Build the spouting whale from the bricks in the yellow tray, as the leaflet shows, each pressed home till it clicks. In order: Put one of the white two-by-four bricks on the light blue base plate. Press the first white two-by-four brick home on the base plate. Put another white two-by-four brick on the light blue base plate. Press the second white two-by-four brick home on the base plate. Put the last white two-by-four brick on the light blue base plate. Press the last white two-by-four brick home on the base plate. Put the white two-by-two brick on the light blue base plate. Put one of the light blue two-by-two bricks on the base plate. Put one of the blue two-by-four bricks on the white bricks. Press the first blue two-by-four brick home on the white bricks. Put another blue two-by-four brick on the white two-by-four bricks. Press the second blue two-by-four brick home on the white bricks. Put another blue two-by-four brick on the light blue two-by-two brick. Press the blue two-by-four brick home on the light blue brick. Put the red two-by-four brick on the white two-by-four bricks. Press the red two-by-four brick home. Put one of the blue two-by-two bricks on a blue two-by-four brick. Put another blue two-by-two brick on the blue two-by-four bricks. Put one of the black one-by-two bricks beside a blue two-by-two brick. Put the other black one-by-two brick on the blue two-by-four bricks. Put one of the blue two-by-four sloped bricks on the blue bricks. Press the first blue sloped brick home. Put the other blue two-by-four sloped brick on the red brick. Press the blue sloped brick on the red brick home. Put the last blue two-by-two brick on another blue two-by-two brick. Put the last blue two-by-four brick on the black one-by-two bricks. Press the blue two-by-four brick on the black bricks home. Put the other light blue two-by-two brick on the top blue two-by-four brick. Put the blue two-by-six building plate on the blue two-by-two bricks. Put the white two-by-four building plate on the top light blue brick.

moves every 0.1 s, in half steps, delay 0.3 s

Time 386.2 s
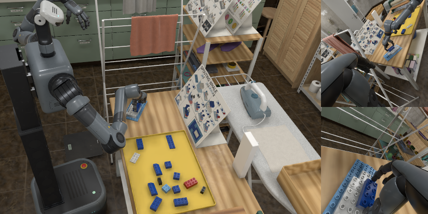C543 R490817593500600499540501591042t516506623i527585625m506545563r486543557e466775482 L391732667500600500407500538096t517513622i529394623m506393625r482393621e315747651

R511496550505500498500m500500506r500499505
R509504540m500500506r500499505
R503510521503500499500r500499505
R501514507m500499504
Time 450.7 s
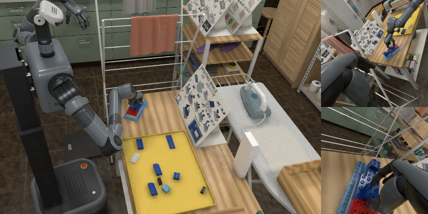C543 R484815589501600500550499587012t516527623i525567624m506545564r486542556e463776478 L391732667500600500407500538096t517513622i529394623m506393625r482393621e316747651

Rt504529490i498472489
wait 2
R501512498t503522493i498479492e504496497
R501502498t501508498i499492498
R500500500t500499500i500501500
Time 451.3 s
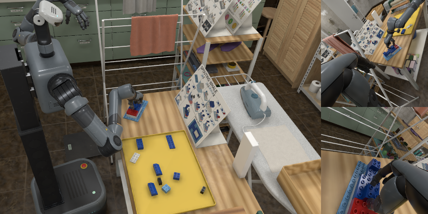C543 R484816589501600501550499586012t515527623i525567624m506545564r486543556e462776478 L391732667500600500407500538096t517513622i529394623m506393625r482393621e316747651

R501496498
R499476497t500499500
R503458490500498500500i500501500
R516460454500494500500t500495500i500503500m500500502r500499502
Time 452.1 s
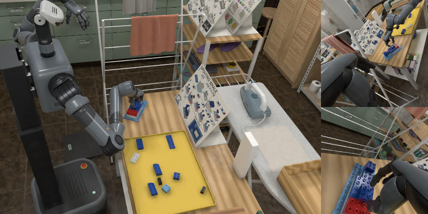C543 R487807580501600500546500589020t515522623i526572624m506544566r487542559e464768468 L391733668500600500407500538096t517513622i529394623m506393625r482393621e316747651

R534504399499486502500t501500500r500499504
R536506395500486500500i500501501r500499503
R535508393500484500500
R536508395499484502500
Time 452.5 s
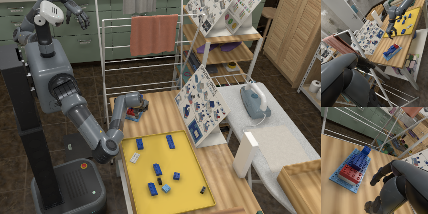C543 R494808559500600500536500593022t516520624i526572624m506543573r487541565e459749449 L392732667500600500407500538096t517513622i529394623m506393625r482393621e316747651

R536508395499486502500
R536506395500486500500
R536506395499484502500
R534508394499484502500
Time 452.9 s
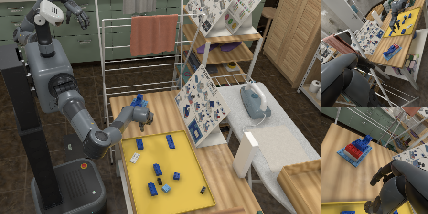C543 R502809536500600500524500597022t517520624i526573625m506544574r487540567e454724441 L391732667500600500407500538096t517513622i529394623m506393625r482393621e316747651

R533508393499484502500
R532508395499484502500
R531506397499484502500
R532508395499484502500
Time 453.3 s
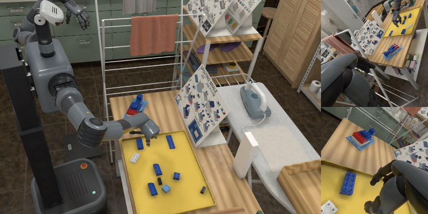C543 R510811512501600500513500599022t517520624i526573625m506544574r487540567e452713441 L391732667500600500407500538096t517513622i529394623m506393625r482393621e316747651

R532510395499484502500e502526496
R534510396499484502500e502538496
R533512402499484502500e505550498
R525520423499488502500e508552502
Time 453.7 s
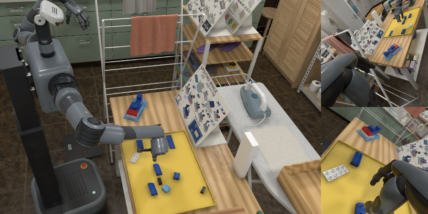C543 R517812489501600501501499600022t517520624i526573625m506544574r487540567e451716440 L391732667500600500407500538096t517513622i529394623m506393625r482393621e316747651

R516522450497492501500e505544503
R505514476e502524501
R501504494e502502501
Re500500500
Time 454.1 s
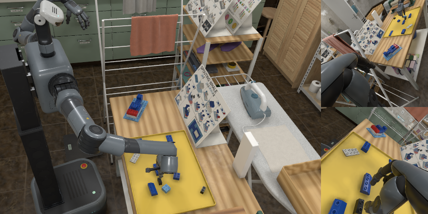C543 R523815470500600501491499600022t517520624i526573625m506544574r487540567e453727440 L392733667500600500407500538096t517513622i529394623m506393625r482393621e316747651

hold
hold
R500512500
R498524499500498500500
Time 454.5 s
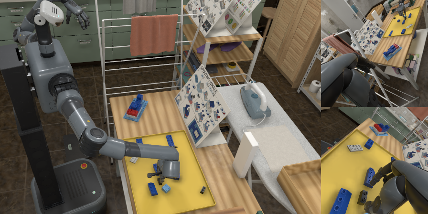C543 R524816468500600500490500600022t517520624i526573625m506544574r487540567e453727440 L391732667500600500407500538096t517513622i529394623m506393625r482393621e316747651

R499528497
R501528498
R500524500
R500520500t500503500i500496500
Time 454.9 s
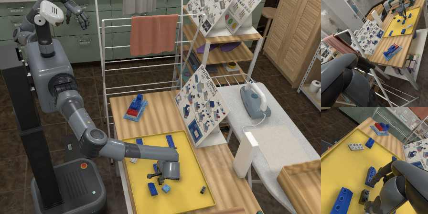C543 R524820468500600500489500599022t517520624i526573625m506544574r487540567e453731440 L391732667500600500407500538096t517513622i529394623m506393625r482393621e316747651

R500512500t500505500i499493500
R500506500t500505500
Rt500504500i499493500
Rt500503499i499494498
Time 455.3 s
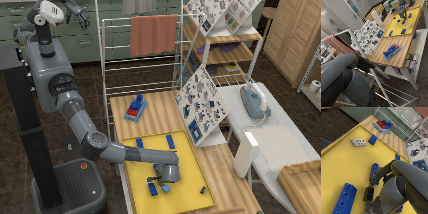C543 R524825468500600500489500599019t517521624i526571625m506544574r487540567e454735441 L392732667500600500407500538096t517513622i529394623m506393625r482393621e316747651

Rt501510498i499488496m500500498r500500498
Rt502518495i499482493m500500497r500500497
R500496500t502521495i498482494m500500497r500500497
R499476502i499482494m500500497r500500497
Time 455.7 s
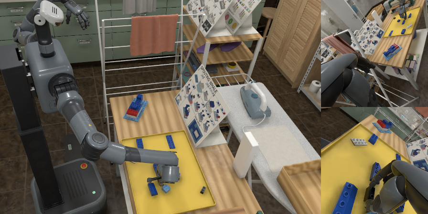C543 R524825468500600500489500599015t516523624i525566625m506544574r487540567e454735441 L391732667500600500407500538096t517513622i529394623m506393625r482393621e316747651

R498458508t504520495m500500497r500500497
R490452538500506500500i498481494m500500497r500500497
R480456573500512500500m500500497r500500497e496432496
R474470594500514500500
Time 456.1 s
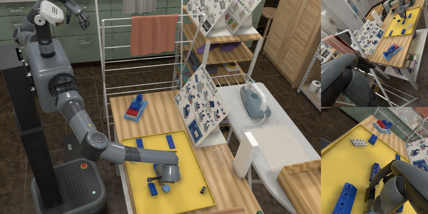C543 R524821468500600500489500599013t514525623i525566625m506544570r487540562e453731440 L392732667500600500407500538096t517513622i529394623m506393625r482393621e316747651

R471484604502516501500t505519495m500500497r500501497
R470488606503516499500
R472488602503514499500
R471490604502514501500t505520495i498481493m500501498r500501499
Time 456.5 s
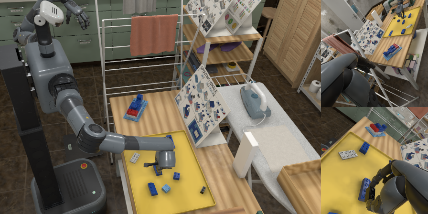C543 R518813488500600499500501600013t515525623i525566625m506544566r487541559e452718440 L391732667500600500407500538096t517513622i529394623m506393625r482393621e316747651

R473490605500516500500
R473490605501516498500
R470488606503514499500
R470488606503514499500
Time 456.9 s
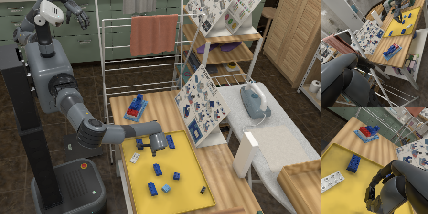C543 R512811511500600499511501599014t515525623i525566625m506545564r487542557e453716441 L391732667500600500407500538096t517513622i529394623m506393625r482393621e316747651

R470488606501516498500
R470490606500516500500
R472490607502516501500
R473490605501516498500
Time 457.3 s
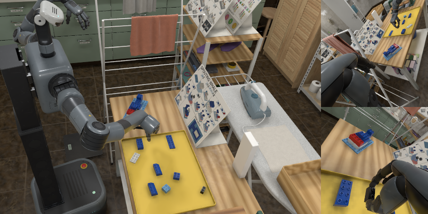C543 R506809531500600500521500598014t515525623i525565625m506545563r487542557e456725442 L391732667500600500407500538096t517513622i529394623m506393625r482393621e316747651

R471490604501516498500t506520494r500501500
R471490604501516498500
R471492604501516498500
R471496604501514498500
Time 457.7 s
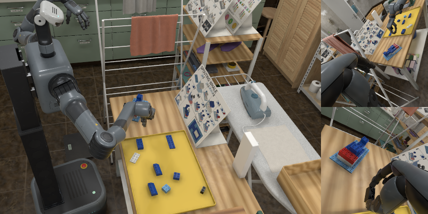C543 R500807554500600500533500595014t515525623i525565625m506545563r487542557e462746450 L392732667500600500407500538096t517513622i529394623m506393625r482393621e316747651

R473500600500514500500
R477508578500512500500
R484516550501506498500
R491512522
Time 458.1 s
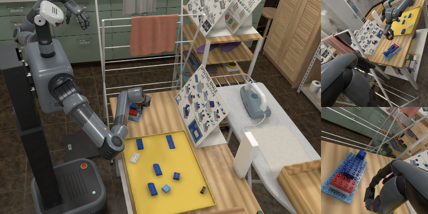C543 R494806577500600500544500590014t517525623i525566625m506545563r486543557e468764469 L391732667500600500407500538096t517513622i529394623m506393625r482393621e316747651

hold
R501500498
hold
R500502500500502500500
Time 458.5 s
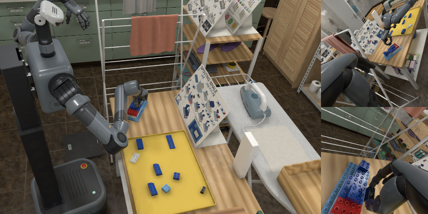C543 R491808587501600500547500588014t517525623i525566625m506545563r486543557e469769476 L391732667500600500407500538096t517513622i529394623m506393625r482393621e316747651

R502504501501502503500
R501508503501502503500
R501516503
R500522500
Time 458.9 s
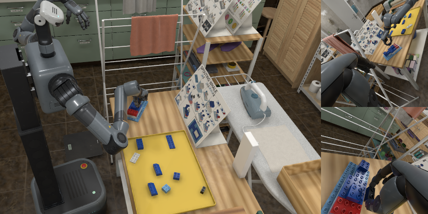C543 R491808587500600500548500588014t517525623i525566625m506545563r486543557e468769476 L392732667500600500407500538096t517513622i529394623m506393625r482393621e316747651

R497520501
R495516502
R496512500
R498510499
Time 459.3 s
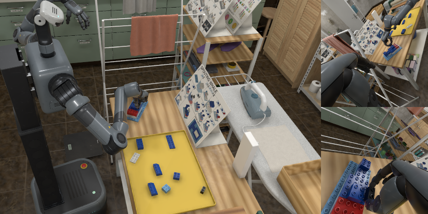C543 R491812587499600500549500587014t517525623i525566625m506545563r486543557e467770476 L392732667500600500407500538096t517513622i529394623m506393625r482393621e316747651

R500510500
R500510500
R500516500
R500520500
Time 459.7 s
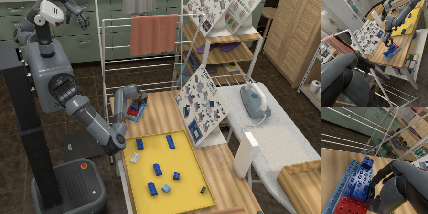C543 R491814587500600501549500587014t517525623i525566625m506545563r486543557e466771476 L391732667500600500407500538096t517513622i529394623m506393625r482393621e316747651

R501516498
hold
hold
R500508500t502510498i499491497
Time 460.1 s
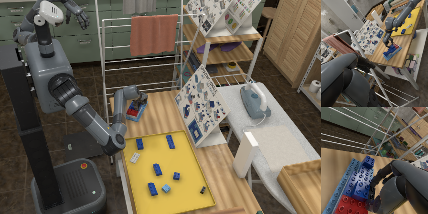C543 R490815588500600501549499587014t517524623i525565625m506545563r486543557e466772476 L391732667500600500407500538096t517513622i529394623m506393625r482393621e316747651

R500502500t500501500i500499500
R500500500t500499500i500501500
R500494500t500503500i500501500m500499508r500498507e505492498
R501476498t501502500i500499499m500499512r500497510
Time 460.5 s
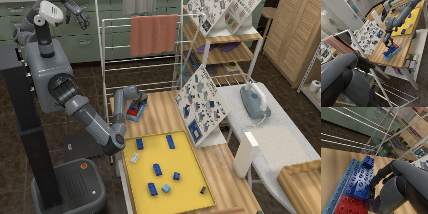C543 R490815588500600501549500587016t516523623i525566625m506545563r486543557e466772477 L391732667500600500407500538096t517513622i529394623m506393625r482393621e316747651

R504460493500504500500t501506500i500493499m500500508r500498507
R522462464500516500500t501509499i499490498m500501500r500500501
R544474433500528500500t501512498i499489497m500500497r500500497
R555488416499534502500t500498500i501506501m500500502r500500502
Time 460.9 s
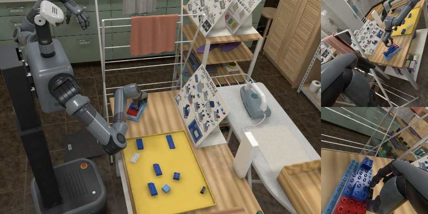C543 R491811587500600501550500587013t517525623i525565624m506544574r487540565e468770476 L391732667500600500407500538096t517513622i529394623m506393625r482393621e316747651

R558500410499536502500t499494501
R560506411498536499500
R558506415498536499500e475476452
R556504414498536499500e477474457
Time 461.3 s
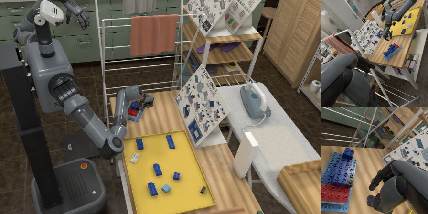C543 R502807570499600501569500572009t517529623i525564624m506544574r487540566e463765464 L391732667500600500407500538096t517513622i529394623m506393625r482393621e316747651

R557506412498536499500e477478462
R558506410500538500500e478482469
R559506413500538500500e480482472
R557506412498536499500
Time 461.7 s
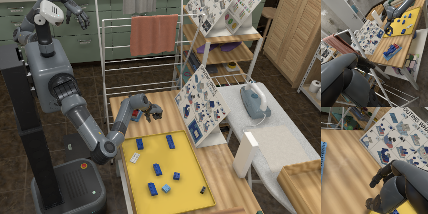C543 R514808550499600501586500550013t517526623i525567625m506544575r487540567e457760454 L391732667500600500407500538096t517513622i529394623m506393625r482393621e316747651

R557506412498536499500
R557506412498536499500
R557506412498536499500
R557504412498536499500
